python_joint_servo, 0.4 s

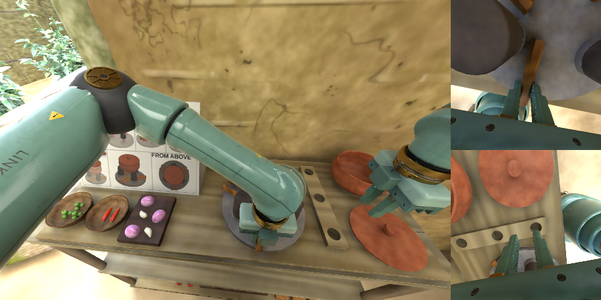R joints 126 71 -108 128 -116 108 -68, 403 -307 954, 1 0 -100, -100 1 -1, 23. L joints 116 -4 -112 106 119 -77 127, 353 -65 853, 0 1 -100, -1 -100 -1, 17. Torso joints 241. Base. Head 5 41. Camera 191 7 1283, 75 6 -66, 8 -100 0
right.servo_j([2.198, 1.247, -1.880, 2.237, -2.025, 1.878, -1.195])
right.gripper.move(0.023)
left.servo_j([2.022, -0.075, -1.955, 1.856, 2.083, -1.341, 2.222])
left.gripper.move(0.017)
torso.move(0.241)
base.move(0.000, 0.000, 0.000)
head.move(0.082, 0.720)

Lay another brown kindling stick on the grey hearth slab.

right.servo_j([2.199, 1.246, -1.880, 2.237, -2.024, 1.879, -1.196])
left.servo_j([2.015, -0.077, -1.960, 1.855, 2.076, -1.338, 2.223])
left.gripper.move(0.032)
